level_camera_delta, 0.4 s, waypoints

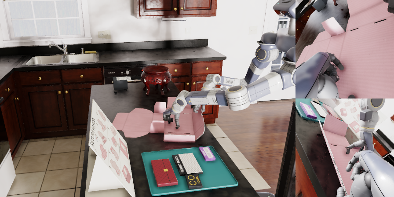R 291 700 1495, -17 97 -16, -71 -23 -67, 24, tips 17 18 108, 17 70 106, 6 44 72, -10 40 64, -21 39 58. L 134 739 1425, 0 100 -1, 48 0 -88, 42, tips 15 -7 118, 15 -85 118, 6 -43 74, -10 -40 66, -21 -39 60. Base. Camera 750, -1 37 93, 100 2 0

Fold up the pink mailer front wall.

R466480507487500514481t500516496i501492497m500500495r500500497l501501497 L502516499501500500499t499497501i500498501m500500500r500500500l501500500 B500500500
